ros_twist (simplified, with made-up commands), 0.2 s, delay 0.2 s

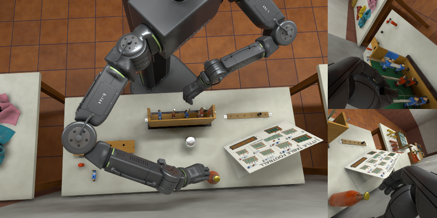R 503 -321 988, 33 -9 -94, 26 97 0, 50, tips 13 8 104, 18 71 105, 4 71 105, -11 71 102, -23 73 91. L 260 -95 893, 29 -12 -95, 50 86 4, 4, tips 13 -30 104, 18 -50 106, 3 -43 104, -10 -42 102, -24 -43 92. Base. Camera 387 -371 1946, -16 14 -98, 68 73 0

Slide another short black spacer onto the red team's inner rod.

right_twist: {linear: {x: 0.000, y: 0.000, z: 0.000}, angular: {x: 0.00, y: 0.00, z: 0.00}}
right_gripper: {position: 0.051}
right_thumb: {thumb_x: 0.000, thumb_y: 0.000, thumb_z: 0.000}
right_index: {index_x: 0.000, index_y: 0.000, index_z: 0.000}
right_middle: {middle_x: 0.000, middle_y: 0.000, middle_z: 0.000}
right_ring: {ring_x: 0.000, ring_y: 0.000, ring_z: 0.000}
right_little: {little_x: 0.000, little_y: 0.000, little_z: 0.000}
left_twist: {linear: {x: -0.008, y: -0.108, z: 0.007}, angular: {x: -0.16, y: 0.22, z: -0.25}}
left_gripper: {position: 0.000}
left_thumb: {thumb_x: -0.008, thumb_y: 0.001, thumb_z: -0.003}
left_index: {index_x: 0.000, index_y: 0.000, index_z: 0.000}
left_middle: {middle_x: 0.000, middle_y: 0.000, middle_z: 0.000}
left_ring: {ring_x: 0.000, ring_y: 0.000, ring_z: 0.000}
left_little: {little_x: 0.000, little_y: 0.000, little_z: 0.000}
cmd_vel: {linear: {x: 0.000, y: 0.000}, angular: {z: 0.00}}
